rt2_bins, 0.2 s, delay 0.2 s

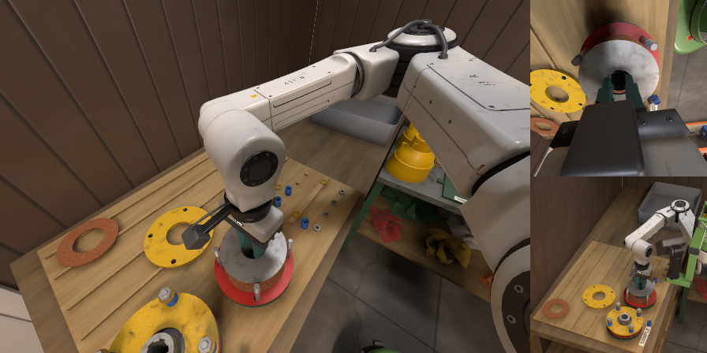R 623 2 941, 0 0 -100, -100 1 0, 24. Base. Camera 493 130 1302, 44 -56 -70, -79 -62 0

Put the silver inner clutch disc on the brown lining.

0 128 128 128 128 128 128 173 128 128 128
